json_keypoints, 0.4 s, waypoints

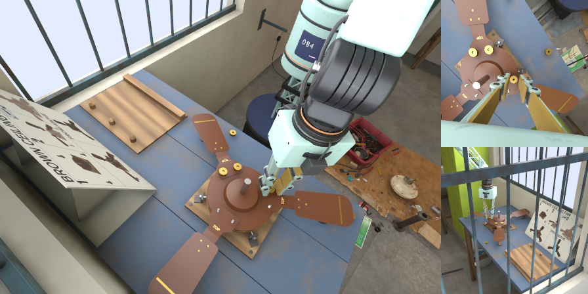R 892 207 95, 1 0 -100, -69 73 -1, 27. Camera 1219 201 610, -53 -27 -81, -59 80 12
{"arm": {"points": [891.0, 207.8, 215.3, 908.1, 190.1, 95.5, 875.5, 224.6, 95.2]}}

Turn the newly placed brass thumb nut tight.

{"arm": {"points": [901.3, 204.4, 215.6, 917.3, 187.8, 95.6, 885.8, 221.3, 95.6]}}
